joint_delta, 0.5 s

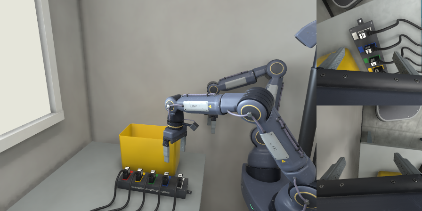R joints 15 -11 2 116 -20 71 -8, 290 -339 189, 0 0 -100, 0 100 0, 110. L joints -30 42 4 69 -19 81 2, 500 -11 196, -1 0 -100, 59 81 0, 110. Torso joints 497. Camera 528 878 673, 5 -96 -28, -100 -5 -1

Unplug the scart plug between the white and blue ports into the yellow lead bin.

L523495545545469473314460
